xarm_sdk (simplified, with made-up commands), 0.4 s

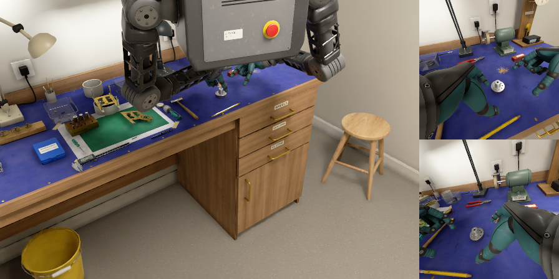R 516 -200 84, -17 69 -71, 97 24 0, 63, tips 15 -6 124, 15 99 125, 6 43 74, -10 40 66. L 455 -92 92, 12 -45 -89, -96 -29 1, 39, tips 15 -10 124, 15 -84 125, 6 -43 74, -10 -40 66. Base. Camera -977 360 857, 79 -22 -57, -28 -96 -3
right.set_servo_cartesian([515.6, -199.9, 83.7, -179.8, -45.1, 103.9])
right.set_gripper_position(554)
right.move_thumb(14.9, -6.1, 124.4)
right.move_index(14.8, 99.5, 125.3)
right.move_middle(6.1, 43.4, 74.3)
right.move_ring(-10.1, 40.0, 65.8)
left.set_servo_cartesian([455.3, -92.5, 91.6, 179.3, -27.6, -73.0])
left.set_gripper_position(341)
left.move_thumb(15.5, -9.9, 124.4)
left.move_index(15.4, -83.6, 125.4)
left.move_middle(6.5, -43.2, 73.7)
left.move_ring(-10.0, -39.9, 65.6)
base.move(0.0, 0.0, 0.0)

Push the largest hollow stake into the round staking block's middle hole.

right.set_servo_cartesian([514.4, -203.4, 87.3, -179.8, -45.2, 104.0])
right.set_gripper_position(551)
right.move_thumb(15.0, -5.5, 124.5)
right.move_index(14.9, 98.9, 125.3)
right.move_middle(6.1, 43.4, 74.4)
right.move_ring(-10.2, 40.7, 65.1)
left.set_servo_cartesian([450.7, -91.9, 92.6, 179.3, -27.6, -73.1])
left.set_gripper_position(340)
left.move_thumb(15.5, -9.7, 124.4)
left.move_index(15.4, -83.8, 125.4)
left.move_middle(6.4, -43.3, 73.6)
left.move_ring(-10.0, -39.9, 65.7)
base.move(-0.1, -0.1, 0.0)
